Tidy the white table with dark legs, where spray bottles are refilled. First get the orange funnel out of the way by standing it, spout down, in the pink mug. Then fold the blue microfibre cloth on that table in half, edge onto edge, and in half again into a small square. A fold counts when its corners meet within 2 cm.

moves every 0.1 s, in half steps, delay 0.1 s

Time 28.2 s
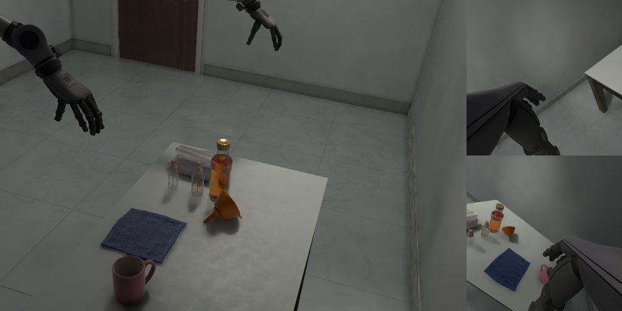C531 R413650524500600500595500470096t515488623i526605624m505606625r484606622l460602603e319563545 L544651723500600500405500530096t515512623i526395624m505394625r484394622l460398603e440601733

hold
B499498503
B498494512
B496488525
B494482537
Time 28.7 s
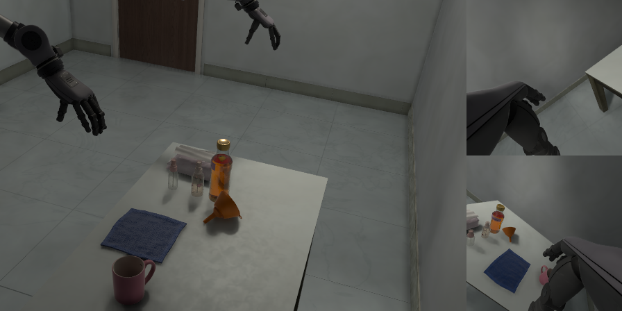C531 R417650524500600500596500473096t515488623i526605624m505606625r484606622l460602603e322563541 L540651727500600500404500527096t515512623i526395624m505394625r484394622l460398603e436601733

B492477548
B491472558
B491469564
B490465570
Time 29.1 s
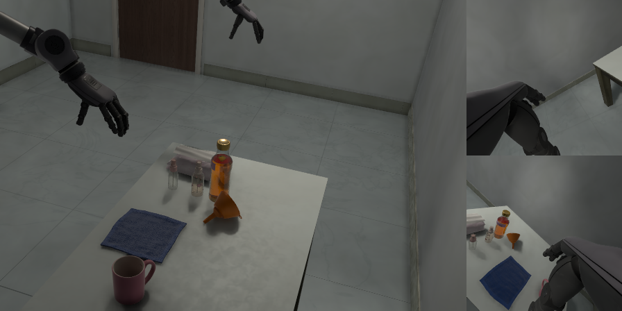C531 R433650524500600500599500490096t515488623i526605624m505606625r484606622l460602603e337563524 L521651745500600500401500510096t515512623i526395624m505394625r484394622l460398603e417601733

B489463574
B489464575
B489464576
B490465572
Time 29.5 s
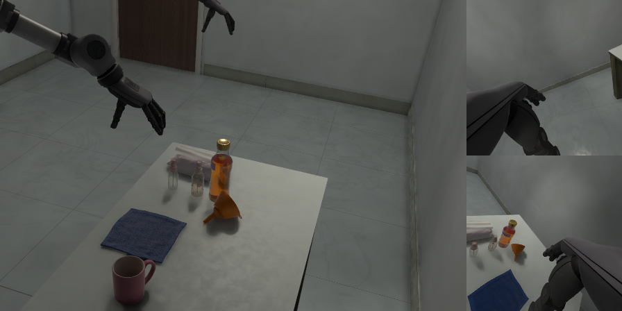C531 R455650527500600500599500513096t515488623i526605624m505606625r484606622l460602603e361563506 L490651763500600500401500487096t515512623i526395624m505394625r484394622l460398603e392601728

B490466568
B491470561
B493475551
B494480543
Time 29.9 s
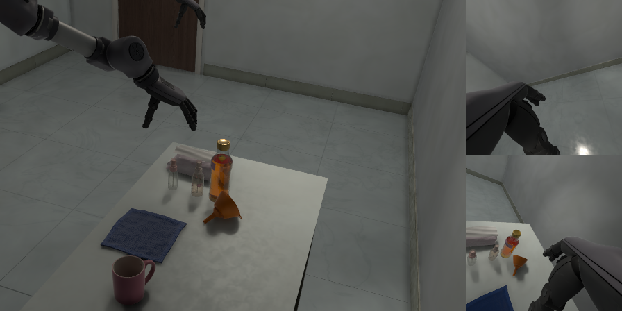C531 R473650534500600500595500532096t515488623i526605624m505606625r484606622l460602603e385563495 L462651772500600500405500468096t515512623i526395624m505394625r484394622l460398603e372601719

B495485532
B496490520
B498496508
hold
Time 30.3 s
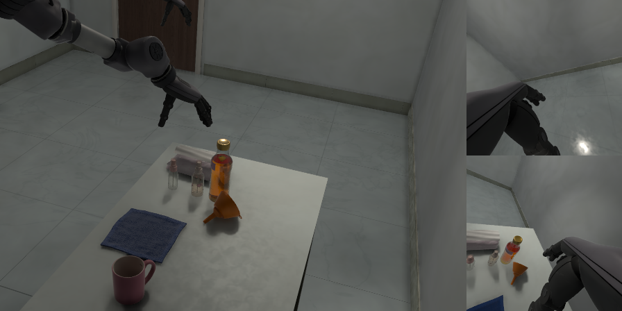C531 R479650537500600500592500538096t515488623i526605624m505606625r484606622l460602603e394563493 L452651773500600500408500462096t515512623i526395624m505394625r484394622l460398603e366601715

hold
hold
hold
hold
hold
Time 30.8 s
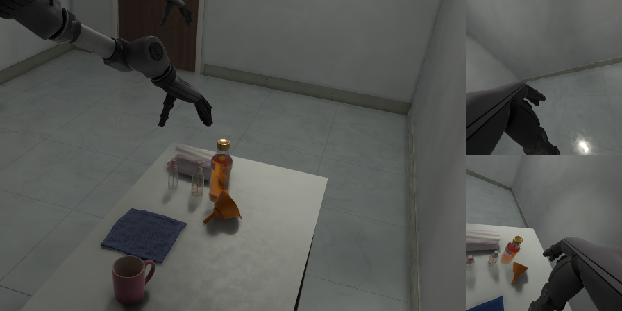C531 R479650538500600500592500538096t515488623i526605624m505606625r484606622l460602603e393563493 L452651774500600500407500462096t515512623i526395624m505394625r484394622l460398603e366601715

R500506500e500506500 L500506500
R500516500e500516500 L500516500e500516500
R500526500e500526500 L500526500e500526500
R500536500e500536500 L500536500e500536500
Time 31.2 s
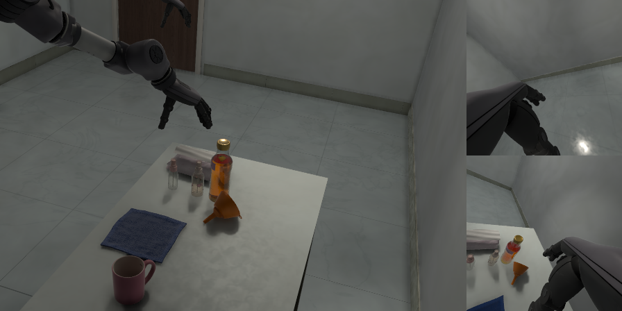C531 R479653537500600500592500538096t515488623i526605624m505606625r484606622l460602603e393567493 L452655774500600500408500462096t515512623i526395624m505394625r484394622l460398603e366604715

R500544500e495548504 L500544500e500542500
R500554500e490566510 L500552500e502542499
R500548500e493556507 L500548500e502542499
R501538502e500540500 L500540500e500540500
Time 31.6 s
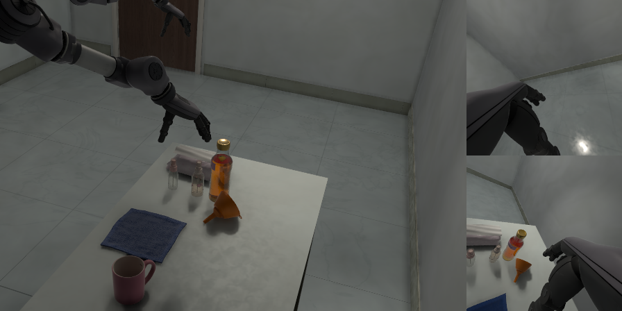C531 R479664538500600500592500538096t515488623i526605624m505606625r484606622l460602603e392579494 L452665774500600500407500462096t515512623i526395624m505394625r484394622l460398603e366613714

R502538499e502538499 L500538500e498540501
R500542500e500542500 L498540501e500540500
R500542500e498544501 L498542501e500540500
R500538500e500538500 L500540500e500540500
